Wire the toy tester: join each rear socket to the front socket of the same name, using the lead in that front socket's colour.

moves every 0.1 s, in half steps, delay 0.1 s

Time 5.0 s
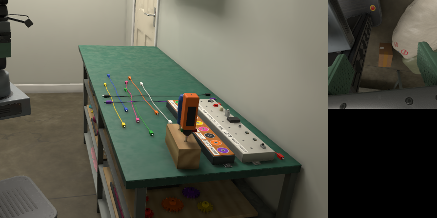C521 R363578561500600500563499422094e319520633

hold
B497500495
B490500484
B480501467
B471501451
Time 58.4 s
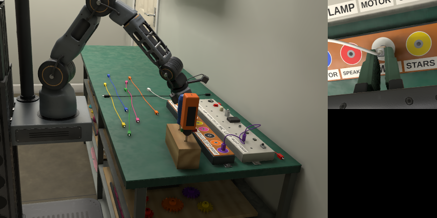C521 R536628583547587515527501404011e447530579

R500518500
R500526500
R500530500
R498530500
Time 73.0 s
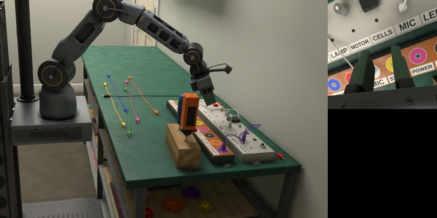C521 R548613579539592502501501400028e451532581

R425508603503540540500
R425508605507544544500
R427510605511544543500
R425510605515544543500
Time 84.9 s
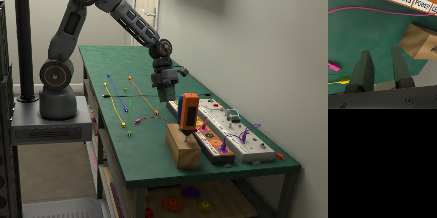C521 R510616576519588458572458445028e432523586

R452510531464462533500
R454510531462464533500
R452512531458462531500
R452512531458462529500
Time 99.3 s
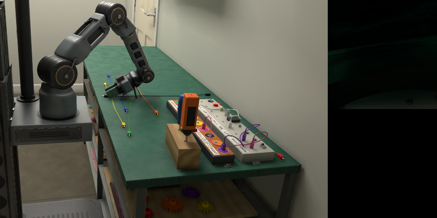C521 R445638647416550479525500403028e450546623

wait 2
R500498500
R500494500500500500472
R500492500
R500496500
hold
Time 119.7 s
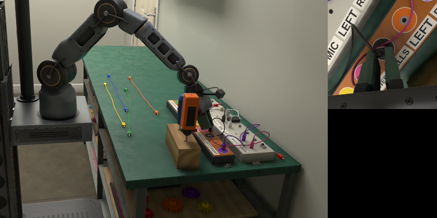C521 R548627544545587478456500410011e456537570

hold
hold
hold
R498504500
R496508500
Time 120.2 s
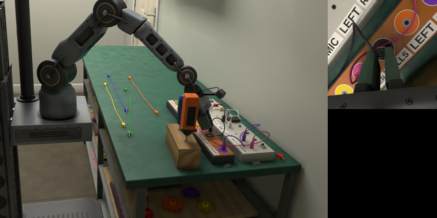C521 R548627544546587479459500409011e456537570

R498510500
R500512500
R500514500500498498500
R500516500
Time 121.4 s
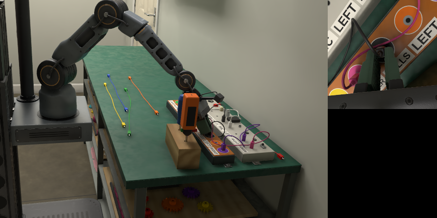C521 R548631544546586479459500409011e457538570

hold
R500496500500500500517
hold
hold
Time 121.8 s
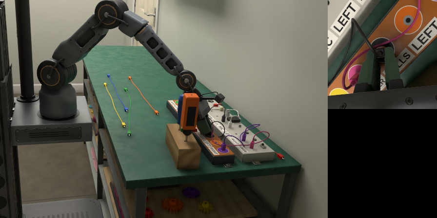C521 R548631544546587480459500409011e457538570

hold
hold
R498502500
hold
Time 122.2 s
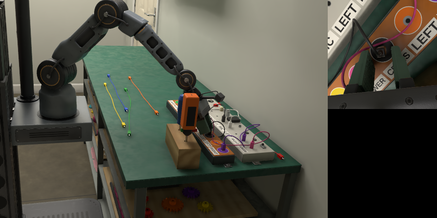C521 R548630544546586479459500409028e457538570

hold
R496490502
R488470505
R477442512500494500500
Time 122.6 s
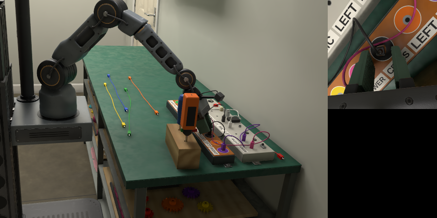C521 R546627544546586479459500409028e455536570

R465418520500484502500
R456424533502470506500
R453450549503456508500
R458478557503446510500
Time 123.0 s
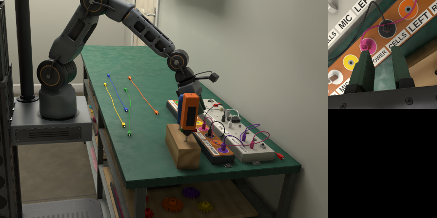C521 R538613551547588490479500402028e442527573

R462496561501438514500
R466506557499436516500
R468510556497436520500
R470508554496440522500
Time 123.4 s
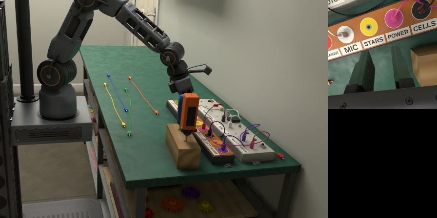C521 R530613564536593509526499403028e439525575

R470510554492442525500
R471510550486444527500
R473508550482444527500
R473508550476446528500
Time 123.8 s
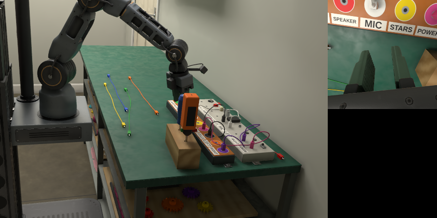C521 R523615576512599510564500423028e442527578

R473508550472448528500
R475508546468450526500
R475508544465452522500
R475508546461454519500
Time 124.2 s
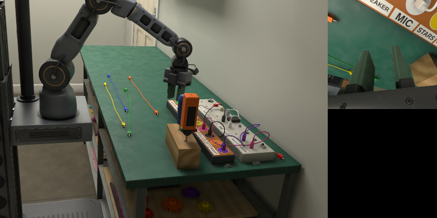C521 R518616585495599490586500449028e445528583

R475508546457454517500
R477508544455456515500
R477508542455456511500
R475508542452456505500
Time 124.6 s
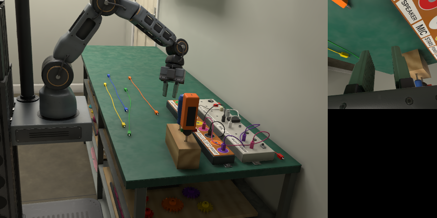C521 R512618596493587452599500486028e447531596

R473508544452458501500
R471510548452460499500
R468514552454462495500
R466522555459466493500
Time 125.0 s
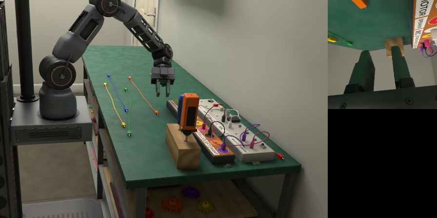C521 R506620607513564424599500517028e445534608

R464534553467472492500
R472540536480482495500
R487538513492492499500
R498528496
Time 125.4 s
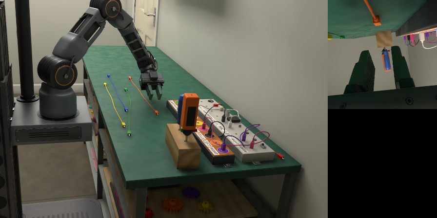C521 R500628615527550418595500531028e446539618

R502514494
hold
R500500500
hold
R502504496500502500500
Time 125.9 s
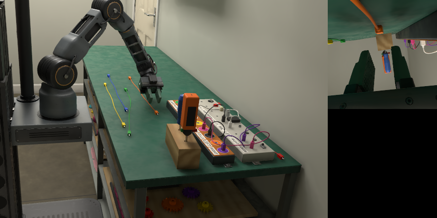C521 R500630614527550418595500531028e446540618

R505512486500504500500
R507520479500504500500
R506522476500504500500
R506522476
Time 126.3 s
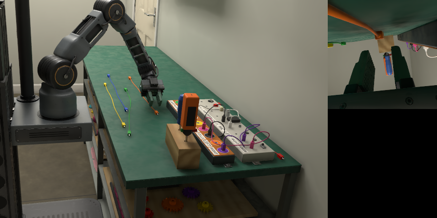C521 R502634610524550417596500528028e449542618

R506522477
R505518484
R502514494
R500510500
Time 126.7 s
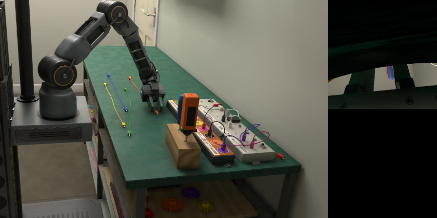C521 R503638606524550417596500528028e452544618

hold
hold
R500502500500500500472
hold
hold
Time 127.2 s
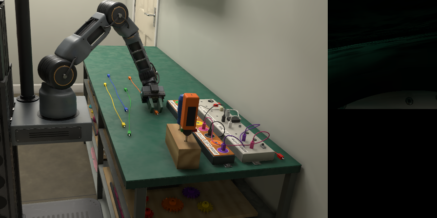C521 R503638607524550417596500528024e452544618

hold
hold
hold
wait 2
R498480500
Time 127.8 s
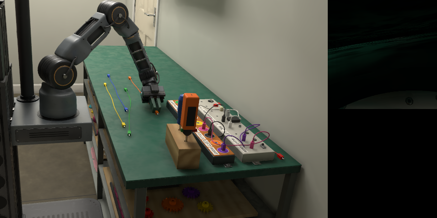C521 R503638607524550417596500528011e452544618

R496454494502502502500
R488428473502508502500
R476416446502516500500
R464426416504528500500
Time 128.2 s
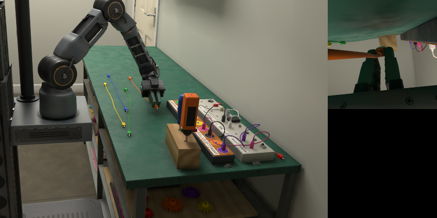C521 R501627603521551416597500524011e445535610

R461444396508540501500
R472456384512552501500
R490462382518558499500
R523470392522560496500
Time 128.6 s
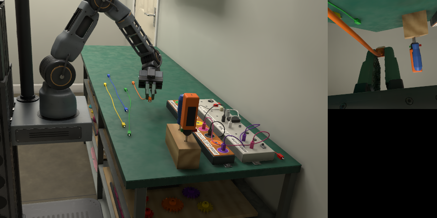C521 R494615580494558419600500492011e440527594

R553476404526560494500
R579484424529556488500
R590490446531552482500
R594492463533548478500
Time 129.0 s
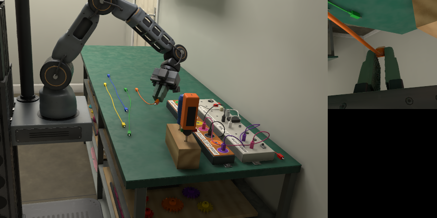C521 R506610561467574442587500451011e451532583

R594494471534546474500
R591496478534544468500
R589498482533542462500
R585498486531540458500
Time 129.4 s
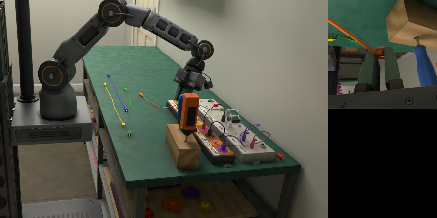C521 R526608555470592474565500424011e460540575

R582498490529540456500
R580500492525540452500
R578502493523540450500
R580502494520538448500
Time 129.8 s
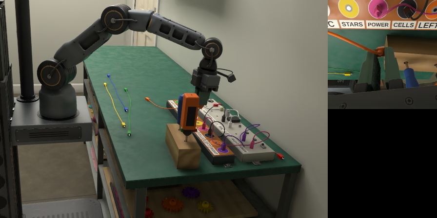C521 R544608552499600499540499408011e462543569

R584506496516534447500
R596514495510532449500
R600526495507530455500
R582554498506522466500
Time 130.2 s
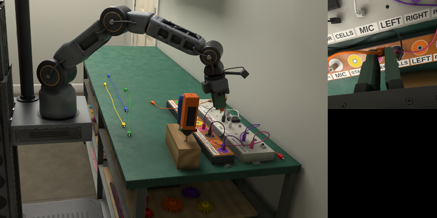C521 R563610550536593505515500401011e465546567

R552576500502512478500
R524570502
R508550503500502496500
R500526504
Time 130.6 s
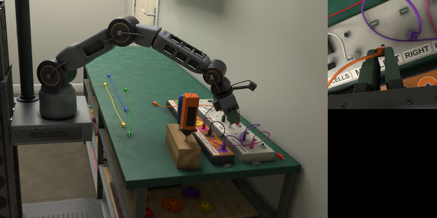C521 R572623549549587503507500400011e470553567

hold
hold
hold
R500504502
